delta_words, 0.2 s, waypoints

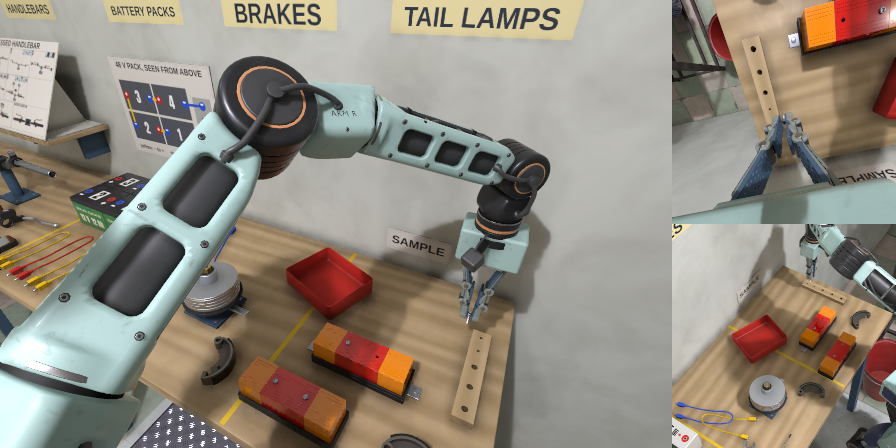R 245 486 461, 0 100 2, -90 -1 43, 7. Camera 608, 0 55 84, 100 1 0

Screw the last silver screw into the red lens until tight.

R left 60 near 20 ccw 47 close 7
